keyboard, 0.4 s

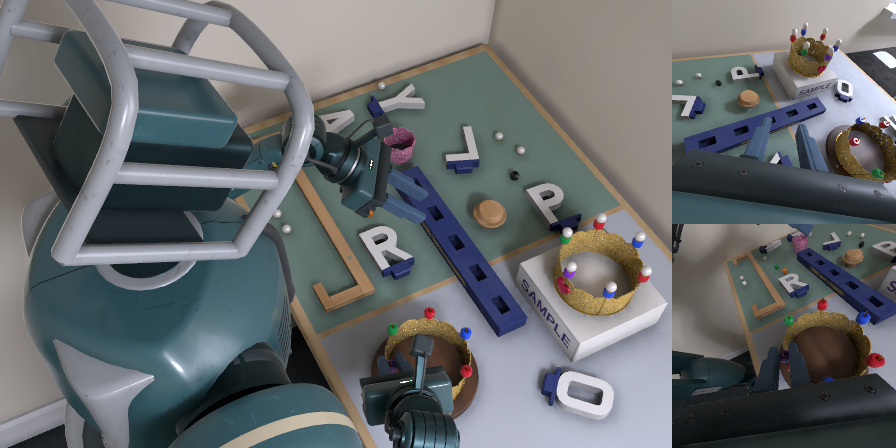R 69 1055 549, -13 61 78, 99 0 17, 14. L 114 1002 791, 80 59 -11, -14 1 -99, 34. Base. Camera 1145, -1 80 60, 100 1 0

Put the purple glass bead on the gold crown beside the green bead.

R> r1 z16 L> a3 r8 w4
